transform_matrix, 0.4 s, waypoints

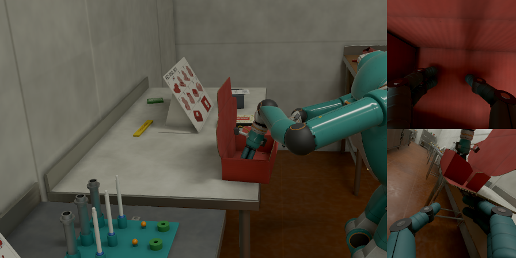R 403 -207 802, 39 91 -15, 80 -25 55, 38, tips 0 -28 145, 12 27 146, -12 27 147. L 539 96 822, 38 3 -92, -8 -99 -7, 48, tips 0 33 145, 12 -33 146, -12 -33 147. Base. Camera 436 1627 1548, 17 -92 -35, -99 -16 -5
right matrix: -0.467 0.795 0.387 0.403 0.331 -0.248 0.910 -0.207 0.820 0.553 -0.147 0.802; gripper: 0.038; thumb: 0.000 -0.028 0.145; index: 0.012 0.027 0.146; middle: -0.012 0.027 0.147
left matrix: 0.922 -0.081 0.379 0.539 -0.101 -0.994 0.034 0.096 0.374 -0.069 -0.925 0.822; gripper: 0.048; thumb: 0.000 0.033 0.145; index: 0.012 -0.033 0.146; middle: -0.012 -0.033 0.147
base: 0.000 0.000 0.000

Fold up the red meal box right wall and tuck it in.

right matrix: -0.562 0.771 0.300 0.418 0.507 0.034 0.861 -0.180 0.653 0.636 -0.410 0.861; gripper: 0.039; index: 0.012 0.027 0.147; middle: -0.012 0.028 0.147
left matrix: 0.925 -0.077 0.372 0.539 -0.104 -0.993 0.053 0.098 0.366 -0.088 -0.927 0.810; gripper: 0.059; thumb: 0.000 0.042 0.147; middle: -0.012 -0.036 0.147
